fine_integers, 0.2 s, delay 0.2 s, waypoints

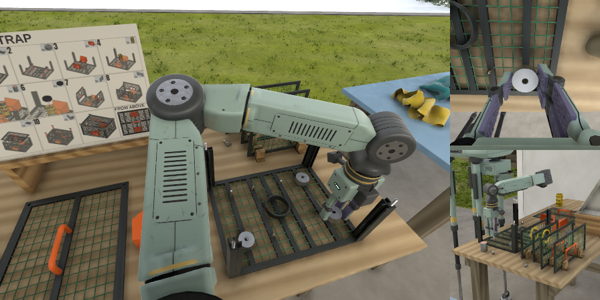R 378 -400 62, 1 0 -100, -15 -99 0, 38. Base. Head -24 44. Camera 231 -33 549, 66 -29 -69, -41 -91 0
37809,-40010,6244,-31303,2394,-105,3821,0,0,0,-4197,7658

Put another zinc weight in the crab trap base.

38072,-40200,3082,-31329,2390,-164,2558,22,-31,-3,-4355,7669
